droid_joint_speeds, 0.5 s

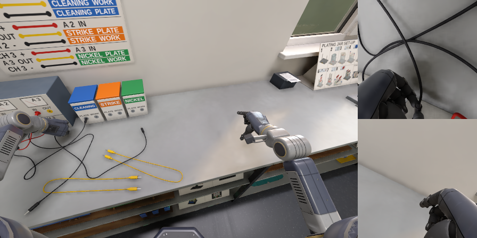R joints 85 36 -79 113 35 -48 12, 535 -276 108, 47 15 -87, 88 0 48, 72, tips 15 -12 123, 16 105 124, 6 44 74, -10 40 66, -21 39 60. L joints 71 66 -71 56 72 -56 -138, 580 604 43, 68 57 -47, -11 70 71, 1, tips 18 -35 106, 18 -57 108, 7 -44 66, -10 -42 59, -21 -41 53. Torso joints 499. Base. Head 0 46. Camera 114 1 582, 70 0 -72, 0 -100 0

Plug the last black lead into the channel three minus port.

[0.00, 0.00, 0.00, 0.00, 0.00, 0.00, 0.00, 0.26, 0.000, 0.000, 0.000, 0.000, 0.000, 0.000, 0.000, 0.000, 0.000, 0.000, 0.000, 0.000, 0.000, 0.000, 0.000, -0.05, 0.02, 0.02, -0.08, 0.02, 0.01, -0.03, 1.00, 0.000, 0.000, 0.000, 0.000, 0.000, 0.000, 0.000, 0.000, 0.000, 0.000, 0.000, 0.000, 0.000, 0.000, 0.000, 0.000, 0.000, 0.000, 0.000, 0.00, 0.00]
